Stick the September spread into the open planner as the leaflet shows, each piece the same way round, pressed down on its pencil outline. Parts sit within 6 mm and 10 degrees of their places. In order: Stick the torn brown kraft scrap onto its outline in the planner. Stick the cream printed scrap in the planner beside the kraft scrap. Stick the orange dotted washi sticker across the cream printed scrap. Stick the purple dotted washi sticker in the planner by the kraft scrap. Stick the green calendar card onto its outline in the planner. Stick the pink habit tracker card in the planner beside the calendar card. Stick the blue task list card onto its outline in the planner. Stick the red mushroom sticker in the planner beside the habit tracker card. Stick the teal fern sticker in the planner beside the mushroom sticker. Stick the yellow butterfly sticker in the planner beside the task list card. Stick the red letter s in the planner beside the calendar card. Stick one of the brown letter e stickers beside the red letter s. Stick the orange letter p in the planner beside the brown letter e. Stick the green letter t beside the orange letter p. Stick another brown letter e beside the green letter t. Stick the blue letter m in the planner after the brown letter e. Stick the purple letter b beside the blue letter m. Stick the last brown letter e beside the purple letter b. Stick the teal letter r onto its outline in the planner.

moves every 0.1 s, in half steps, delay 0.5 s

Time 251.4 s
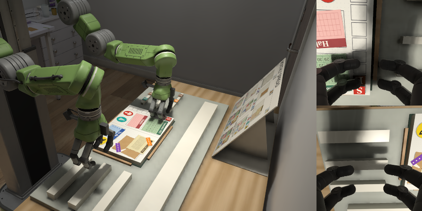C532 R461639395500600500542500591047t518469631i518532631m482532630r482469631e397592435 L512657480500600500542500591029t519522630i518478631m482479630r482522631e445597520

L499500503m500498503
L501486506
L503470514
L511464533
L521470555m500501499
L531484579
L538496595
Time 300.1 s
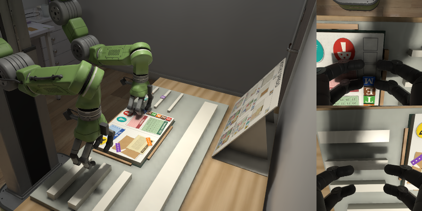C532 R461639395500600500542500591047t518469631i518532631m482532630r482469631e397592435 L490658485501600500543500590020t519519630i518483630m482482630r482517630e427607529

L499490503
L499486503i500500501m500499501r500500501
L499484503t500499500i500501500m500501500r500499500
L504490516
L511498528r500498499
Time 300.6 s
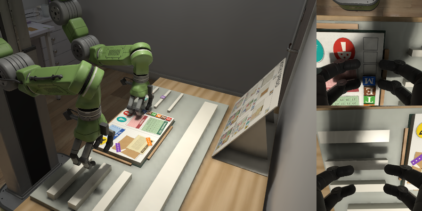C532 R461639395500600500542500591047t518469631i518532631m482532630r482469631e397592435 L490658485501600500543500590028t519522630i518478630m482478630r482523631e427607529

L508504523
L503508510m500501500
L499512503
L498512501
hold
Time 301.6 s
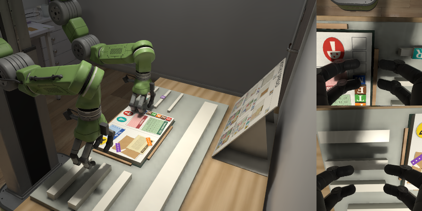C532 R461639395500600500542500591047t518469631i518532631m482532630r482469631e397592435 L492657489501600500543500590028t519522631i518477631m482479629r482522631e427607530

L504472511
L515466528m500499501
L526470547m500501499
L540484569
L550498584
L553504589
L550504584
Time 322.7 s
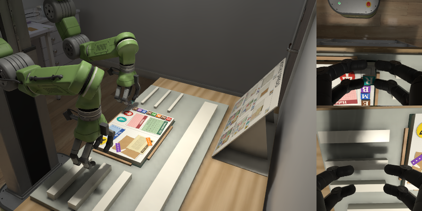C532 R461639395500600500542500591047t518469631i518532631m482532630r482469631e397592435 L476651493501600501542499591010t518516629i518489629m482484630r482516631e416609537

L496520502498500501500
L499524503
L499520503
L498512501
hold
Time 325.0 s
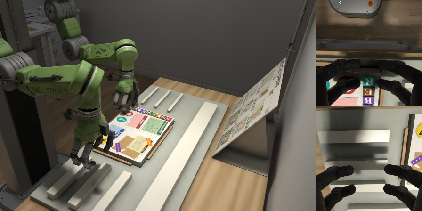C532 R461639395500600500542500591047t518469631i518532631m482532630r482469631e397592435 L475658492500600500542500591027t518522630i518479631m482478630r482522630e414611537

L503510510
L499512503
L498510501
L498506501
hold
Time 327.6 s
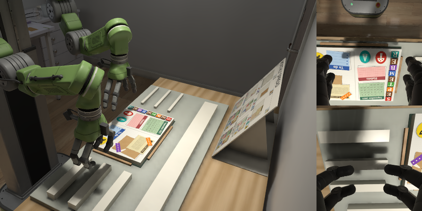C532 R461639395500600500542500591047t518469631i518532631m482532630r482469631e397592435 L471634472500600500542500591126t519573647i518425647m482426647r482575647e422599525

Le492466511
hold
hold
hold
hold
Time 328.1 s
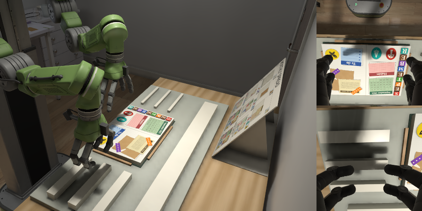C532 R461639395500600500542500591047t518469631i518532631m482532630r482469631e397592435 L469629463500600500543500590126t519574646i518426647m482426647r482575647e424594520

hold
hold
hold
hold
hold
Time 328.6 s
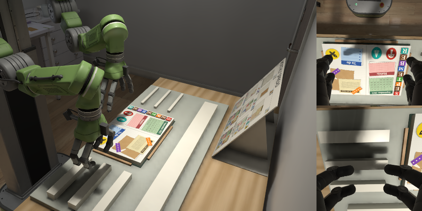C532 R461639395500600500542500591047t518469631i518532631m482532630r482469631e397592435 L469629463500600500543500590126t519574646i518426647m482426647r482575647e424594520

hold
hold
hold
hold
hold
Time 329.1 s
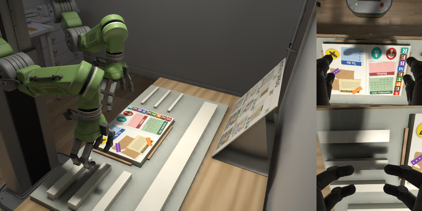C532 R461639395500600500542500591047t518469631i518532631m482532630r482469631e397592435 L469629463500600500543500590126t519574646i518426647m482426647r482575647e424594520

done
